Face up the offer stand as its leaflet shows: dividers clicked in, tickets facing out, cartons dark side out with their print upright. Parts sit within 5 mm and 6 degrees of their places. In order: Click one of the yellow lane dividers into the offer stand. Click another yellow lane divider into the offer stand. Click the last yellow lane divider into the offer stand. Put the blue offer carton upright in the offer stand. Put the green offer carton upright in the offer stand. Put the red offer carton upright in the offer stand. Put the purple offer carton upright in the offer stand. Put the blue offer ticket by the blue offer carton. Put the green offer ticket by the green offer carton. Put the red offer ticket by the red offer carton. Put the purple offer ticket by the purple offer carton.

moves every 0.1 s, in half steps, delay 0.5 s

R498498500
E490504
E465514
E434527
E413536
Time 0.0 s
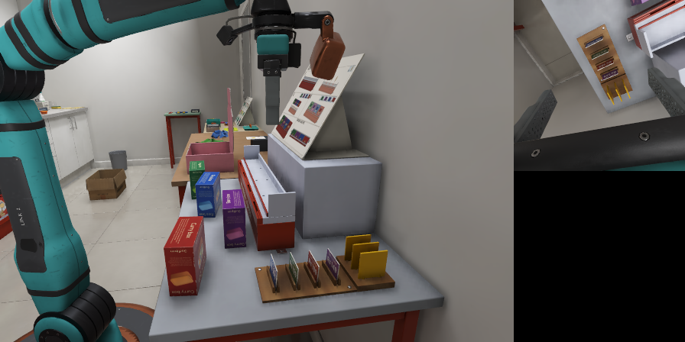C517 R508518381500600500507500600110

E411536
E433528
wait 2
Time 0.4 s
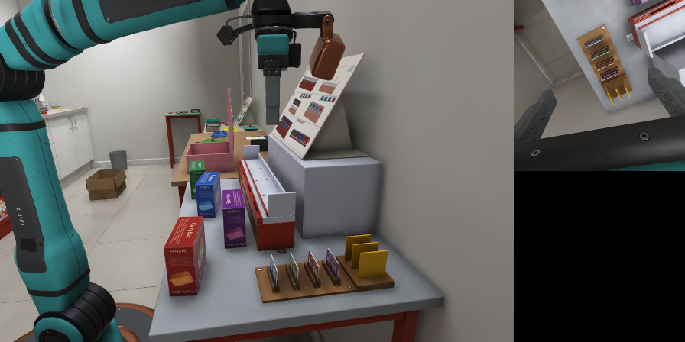C517 R508518381500600500507500600110

hold
hold
hold
hold
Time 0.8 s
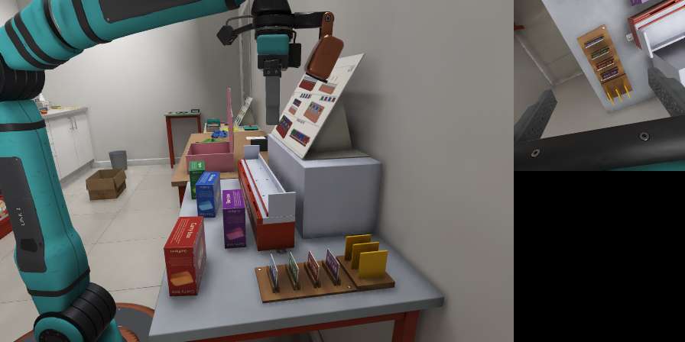C517 R508518381500600500507500600110

R500502502500500498489
R518526505500498496500
R539554509501494490475
R561582516501490486500
R571598520503490482485
R579606521501490482500
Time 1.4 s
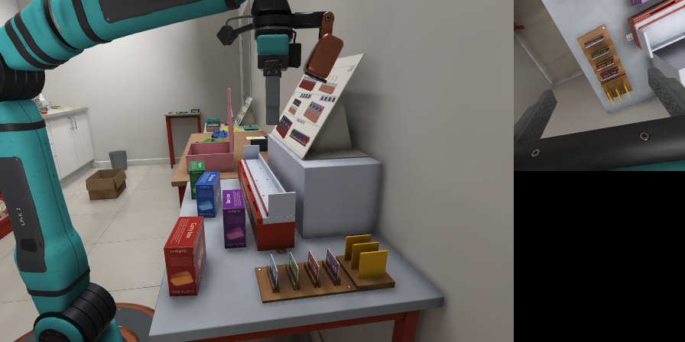C517 R508518381500600500507500600110

R581608520502488480485
R580608519502488480500
R580608519502488480485
R579608521501488480500
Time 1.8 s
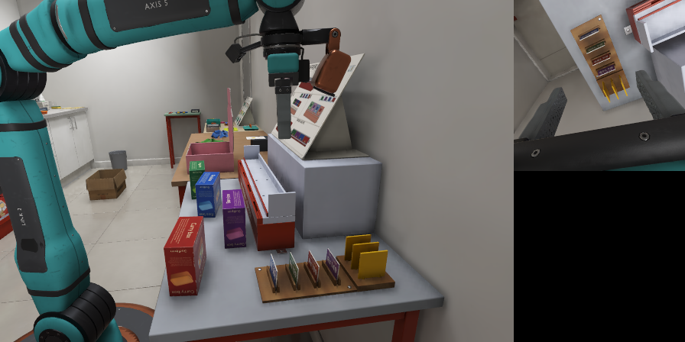C517 R516529383506600501503499600073

R579606520499490478487
R577602519499490480500
R569592518500490480494
R555572514499492486500
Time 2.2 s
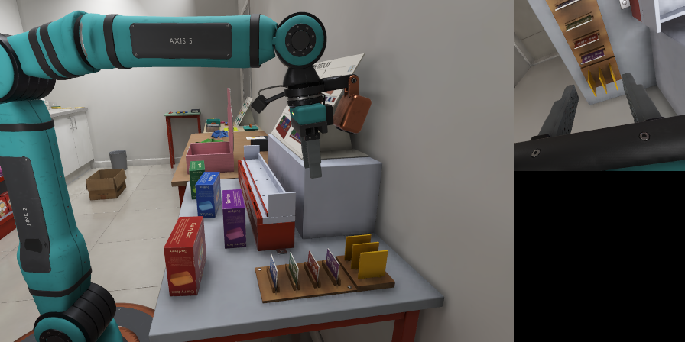C517 R529547386516599502497498600053

R537548510499494488500
R520524505
hold
hold
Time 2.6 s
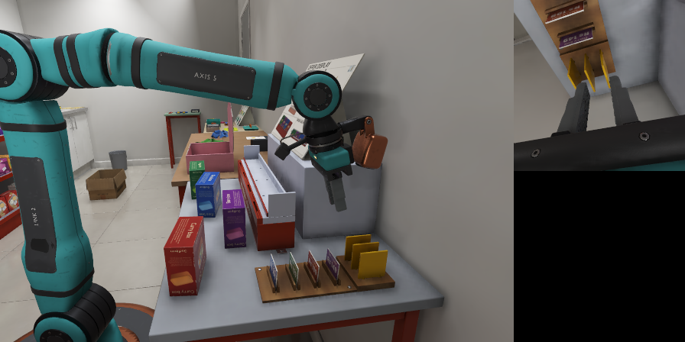C517 R546569390528596504489499599019

hold
hold
hold
hold
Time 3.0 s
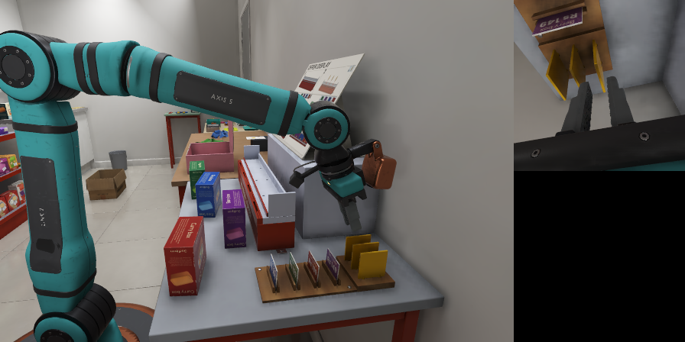C517 R552577392533594505486500599019

R498496500
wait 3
R506522503
R514546504
R518560505
R518550503
R510532501
R504518501500500500480
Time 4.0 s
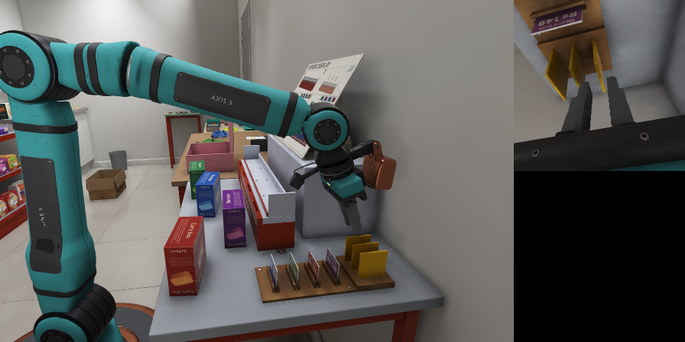C517 R552578392534594505486500599019

hold
R500502500
hold
R500494500
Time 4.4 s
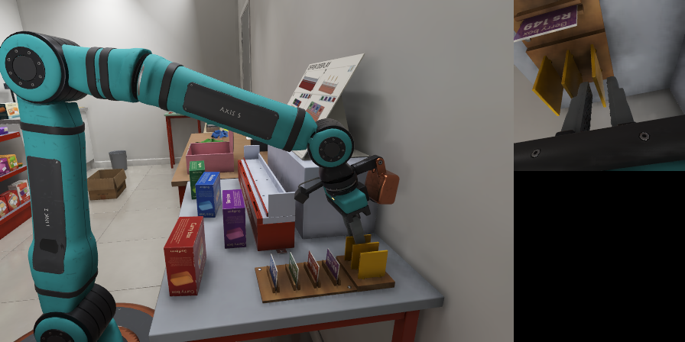C517 R555587392534594505486500599019

R500468500
R498436502
R489406504
R479396507
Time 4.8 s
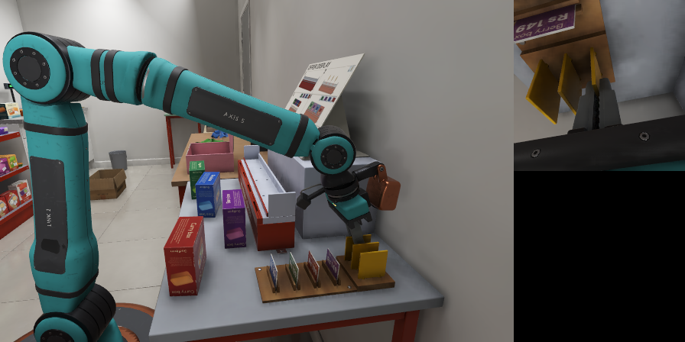C517 R556589392534594505486500599003

R457394516
R434400523
R414406532
R403412538
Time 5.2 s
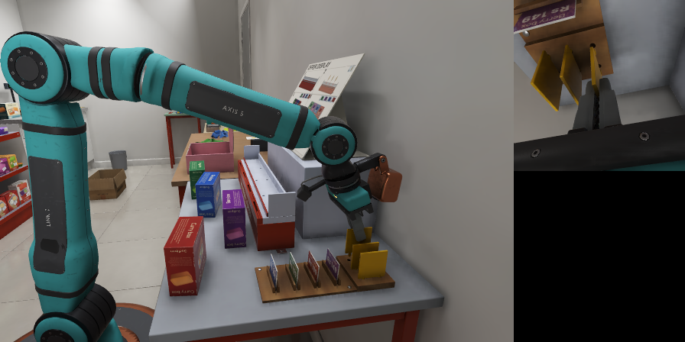C517 R556582392534594505486500599003

R398424550
R398436562
R402458579
R408476594
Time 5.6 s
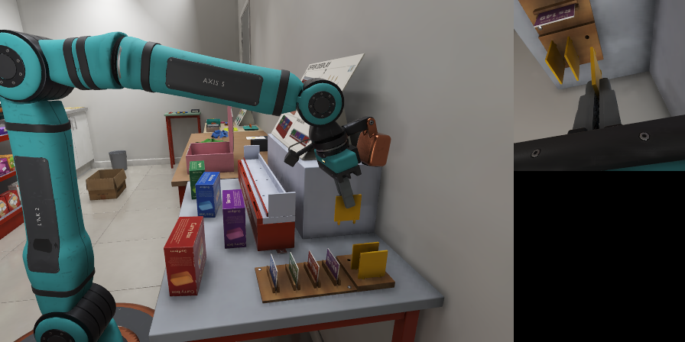C517 R548564396534594505486500599003

R416498605
R423514610
R433528614
R441542613
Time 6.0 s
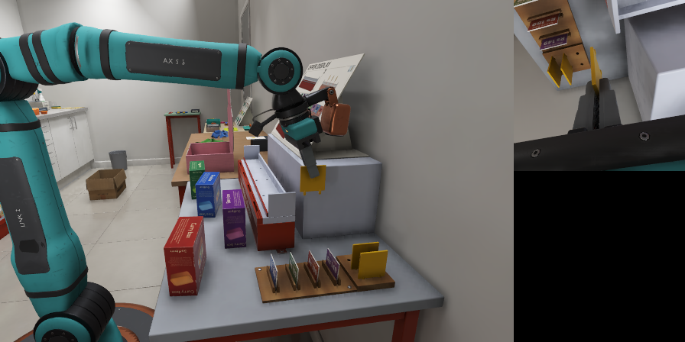C517 R527550407534594504486501599003

R462554598
R481564578
R497556552
R499540532
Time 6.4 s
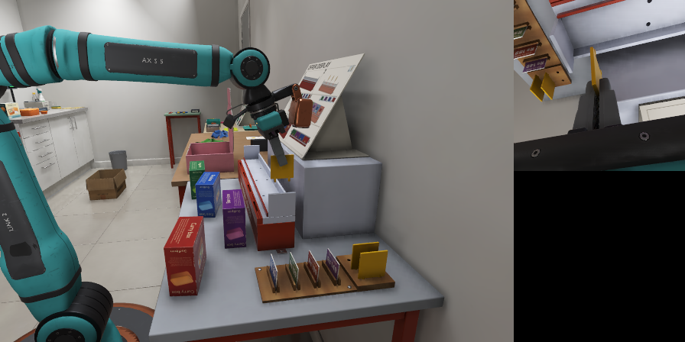C517 R513552427534594504486501599003

R498518516
hold
hold
hold
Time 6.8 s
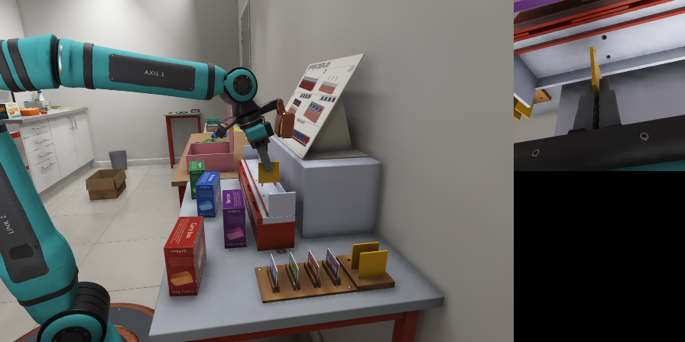C517 R508561441534594504486501599003

R504504499
R508510499
R506514499
R502516498
R498518498
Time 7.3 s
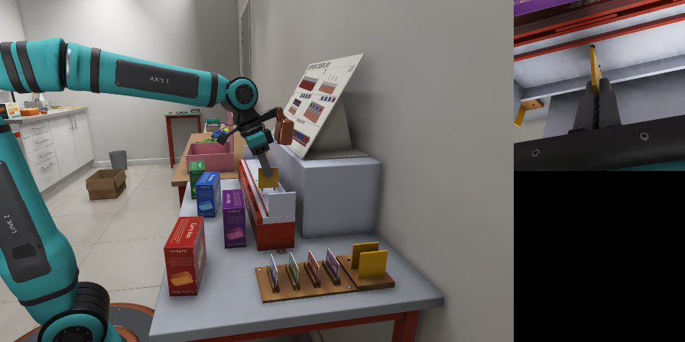C517 R508565444534594505485500599003

R498522500
R498524500
R498522500
R498516500
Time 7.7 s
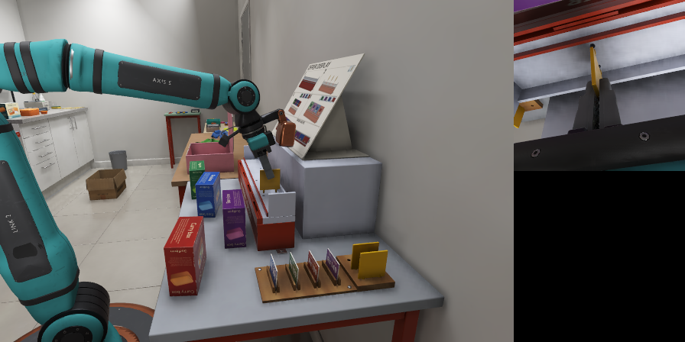C517 R509566444534594505486500599003

R500516500
hold
hold
R500504500
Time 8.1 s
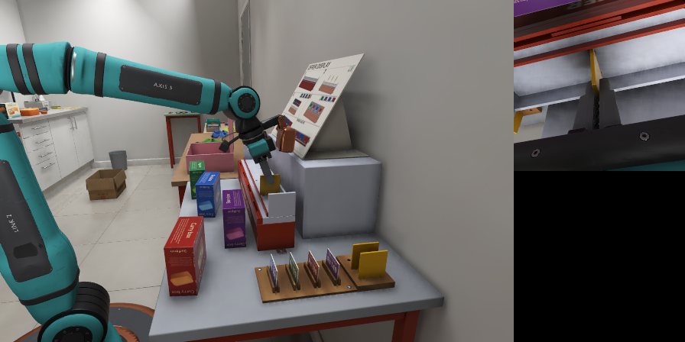C517 R509570444534594505486500599003

R500494500
R500492500
hold
R500490500
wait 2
R498498500500500500500
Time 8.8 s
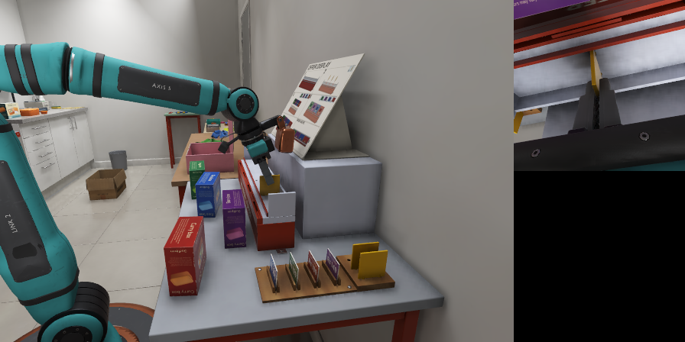C517 R509570444534594505485500599003

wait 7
R498498500500500500517
hold
hold
hold
R498490500
R500458500
R501428494
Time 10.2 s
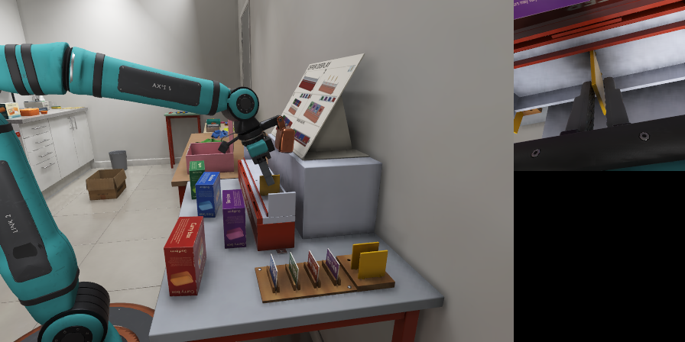C517 R509570444534594505485500599020

R505418479
R509432455
R516460421
R522484394
R532502379
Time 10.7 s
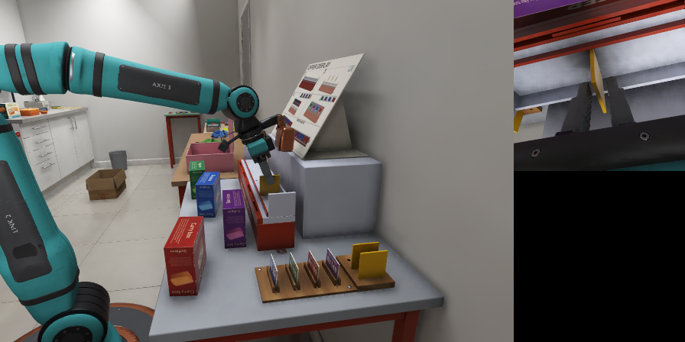C517 R509566444534594505485500599020

R545512377500500498500
R560524384
R571534391
R581544403498500498500
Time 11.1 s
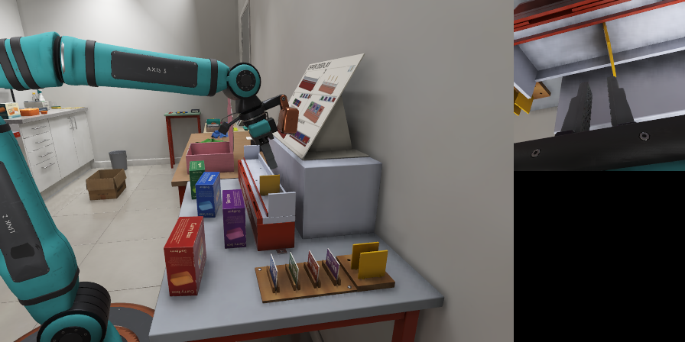C517 R512556434534594505485500599020

R586550410
R592554417
R593556421
R590556429498500498500
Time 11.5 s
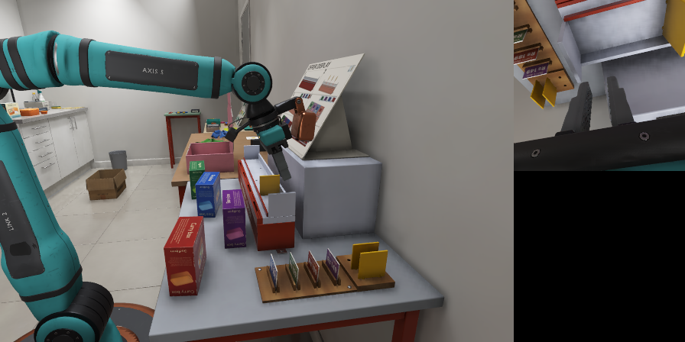C517 R521558413535594506485499599020

R583550436
R564538451
R544526466
R521512483
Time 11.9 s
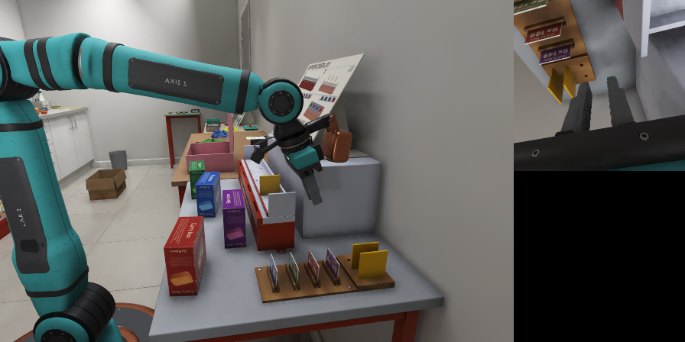C517 R535566398535593506485499599020

R507504493500500498500
hold
hold
hold
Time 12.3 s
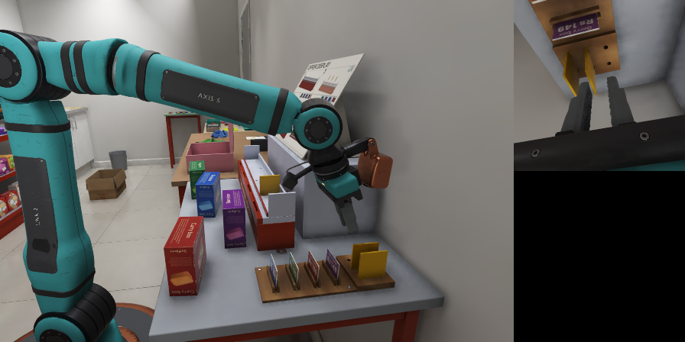C517 R551577385535593506485500599020

R508522503
R517546505
R522558503
R520550503
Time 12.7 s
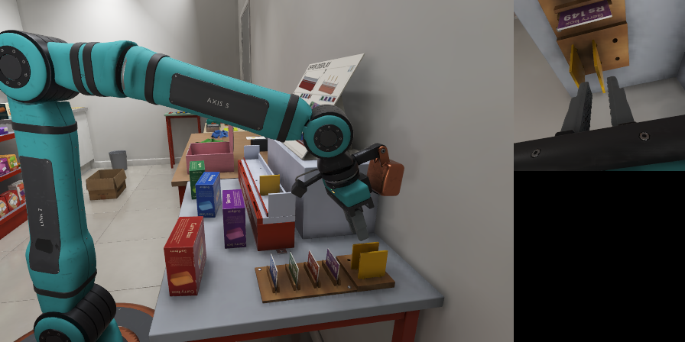C517 R553578384536593506485500599020

R512532502
R506518503500502500480
hold
hold
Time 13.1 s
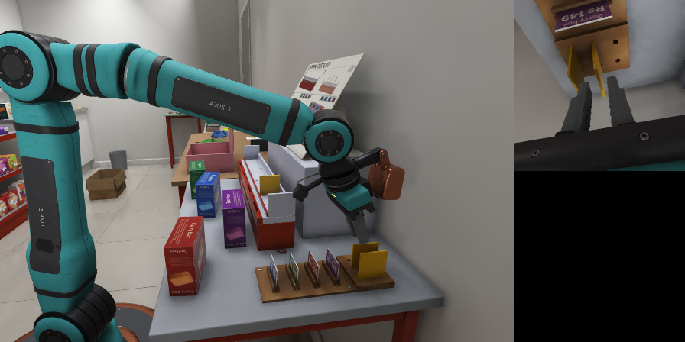C517 R554582384536593506485500599020

hold
R498494500
R498466500
R498434500
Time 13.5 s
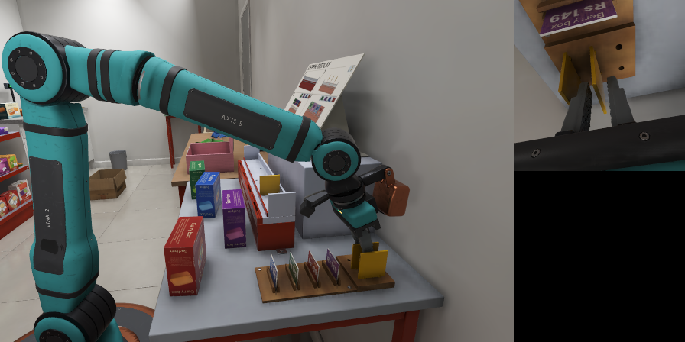C517 R557589384536593506485500599003

R489406505
R476398511
R446402525
R420414537
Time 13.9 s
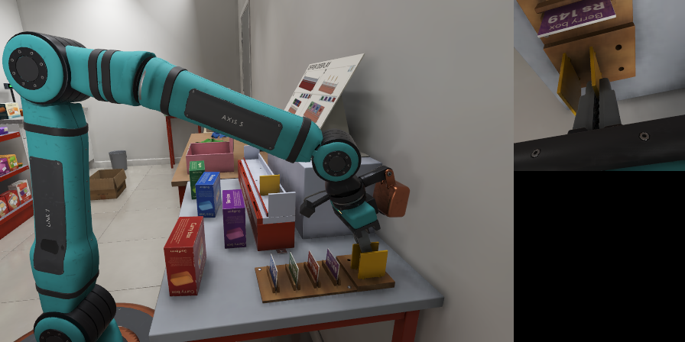C517 R557589384536593506486500599003

R398426546
R390434551
R387438557
R390442563
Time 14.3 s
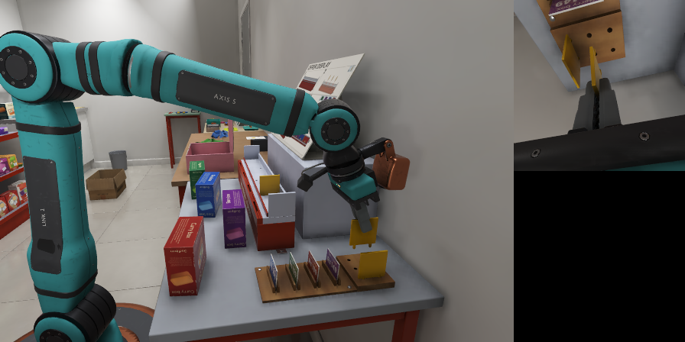C517 R555573386536593506486500599003

R396448574
R403456587
R415468603
R427476615
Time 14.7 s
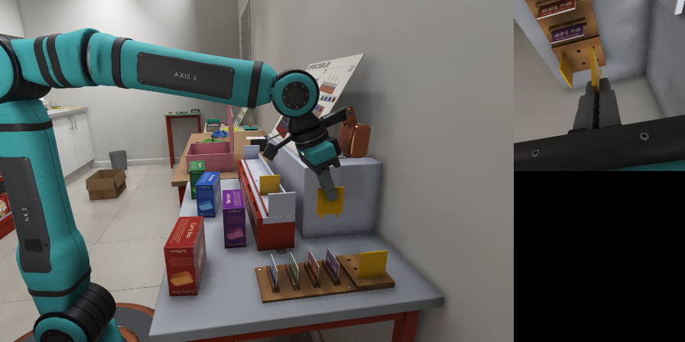C517 R537560394537593505486500599003

R444488625
R455498631
R467506637
R474512638502498500500
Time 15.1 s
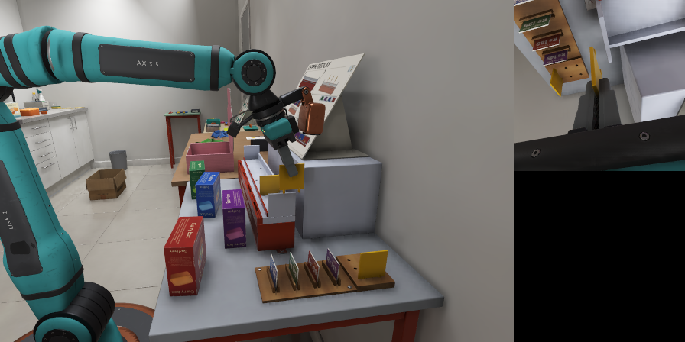C517 R518551408537593505486500599003

R478514638
R480516639
R482522639
R485532633
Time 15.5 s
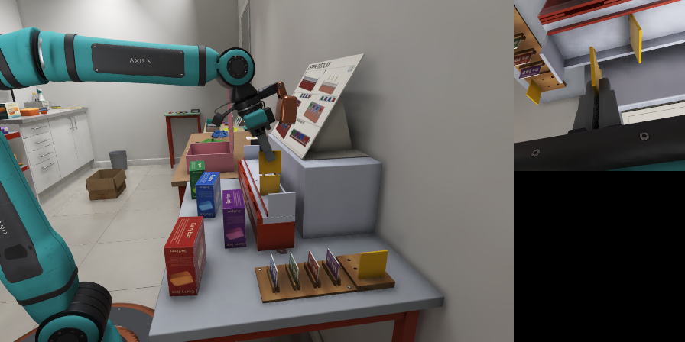C517 R507549434536593505486501599003

R491548614
R499560589
R504556557
R503540533
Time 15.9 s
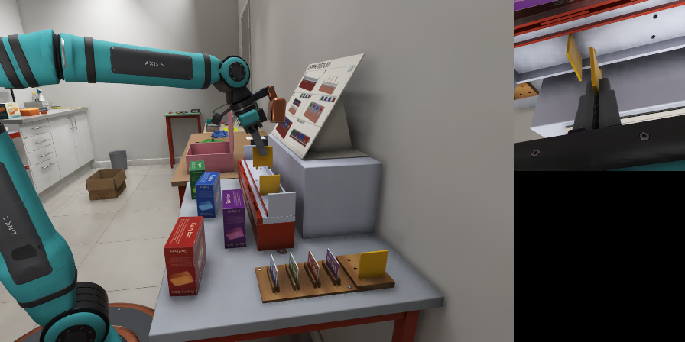C517 R504552459537593505486501599003

R500520514
R497506506
hold
hold
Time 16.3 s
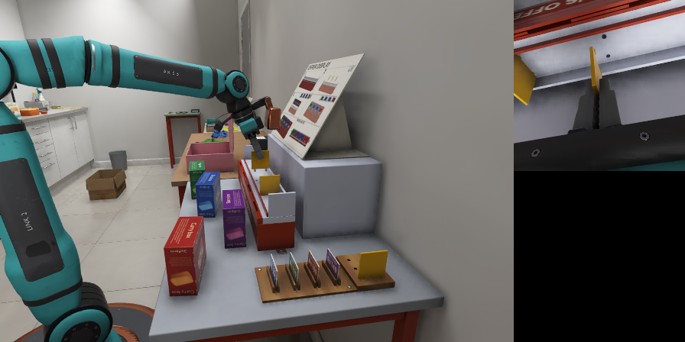C517 R503562476536593505485500599003

hold
R502502498
R507506497
R504512499
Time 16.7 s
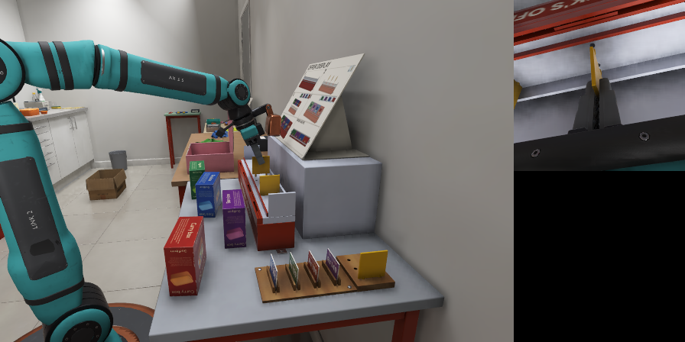C517 R503565478536593506485500599003

R500514498
R498518500
R498520498
R498522498
R500524498
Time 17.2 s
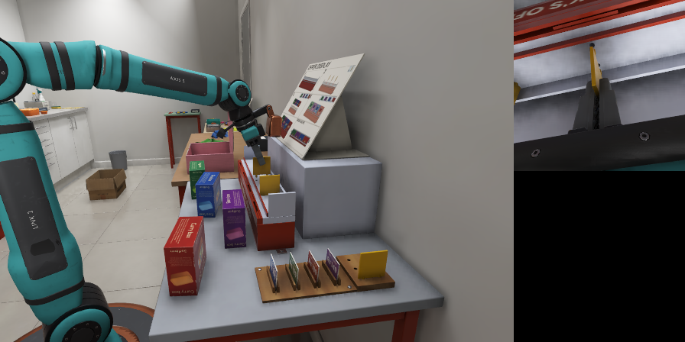C517 R504566478536593506485500599003

R498516500
R500514500
hold
hold
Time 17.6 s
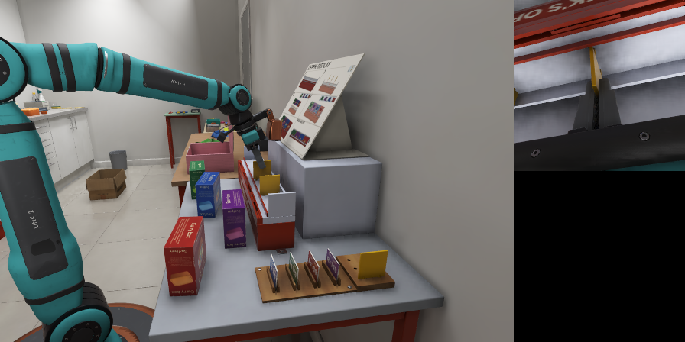C517 R504569478536593506485500599003

R500502500
R500494500
R500492500
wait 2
R498498500500500500500
hold
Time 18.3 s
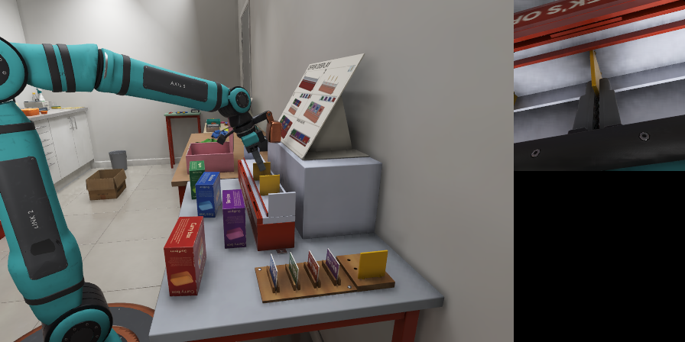C517 R504570478537593505485500599003

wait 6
R498498500500500500517
hold
hold
hold
R498496498
R498474498
R500440498
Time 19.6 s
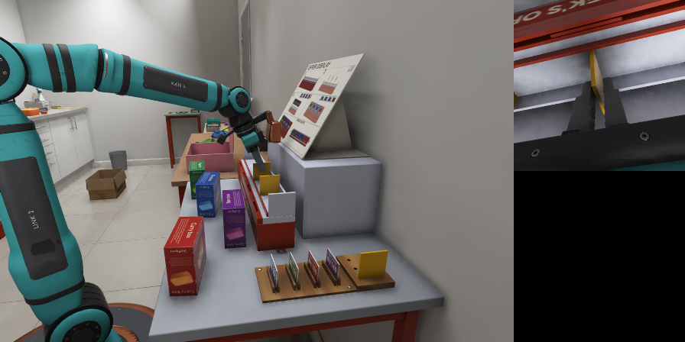C517 R504570478537593505485500599020

R502420486
R507424467
R516448436500500502500
R525472405
R530490381
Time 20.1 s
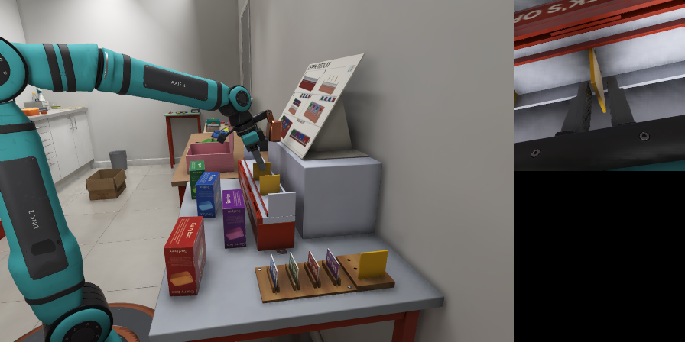C517 R504568478537593505485500599020

R532496371
R532496367500500502500
R535498366
R537500366
